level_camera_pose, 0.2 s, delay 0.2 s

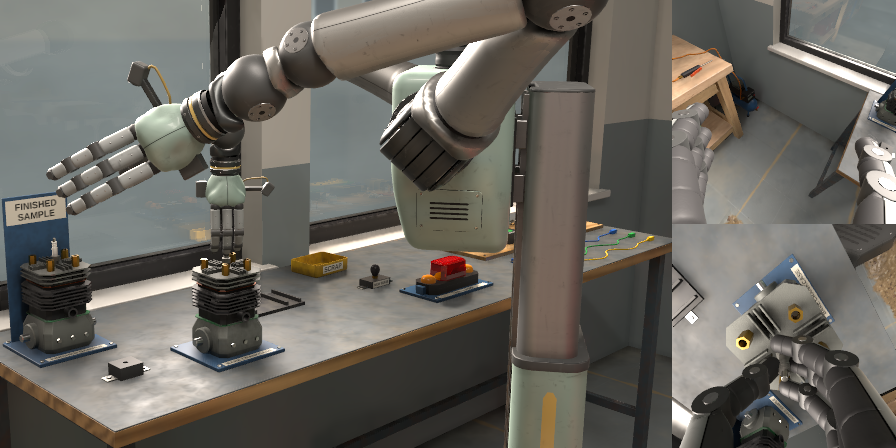R -214 439 1759, -1 100 0, 21 0 -98, 5, tips 0 -12 145, 23 -2 144, 0 11 147, -23 1 144. L -288 192 1108, -84 50 22, 25 0 97, 126, tips 0 76 145, 23 -74 147, 0 -74 147, -23 -74 147. Base. Camera 661, 0 22 98, 100 -1 0
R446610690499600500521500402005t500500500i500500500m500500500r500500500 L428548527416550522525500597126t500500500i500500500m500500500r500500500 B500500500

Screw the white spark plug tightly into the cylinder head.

R446610689499600500442499418000t500511495m500489496
